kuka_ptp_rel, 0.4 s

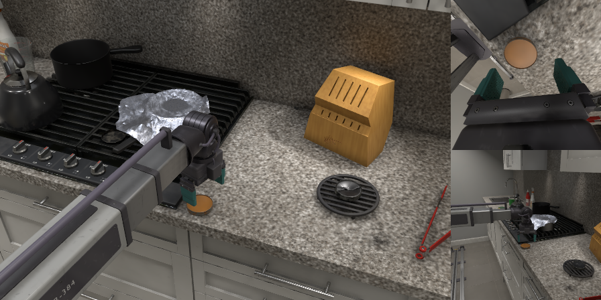R joints 7 90 90 0 -90 -79, 626 -69 58, 0 -1 -100, 95 -31 0, 94. Torso joints 689. Base. Camera -207 -477 871, 74 31 -60, 38 -93 -1

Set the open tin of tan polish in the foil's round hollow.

PTP_REL {A1 -0.83, A2 -3.3, A3 -3.3, A4 0.23, A5 0.18, A6 -1.24}
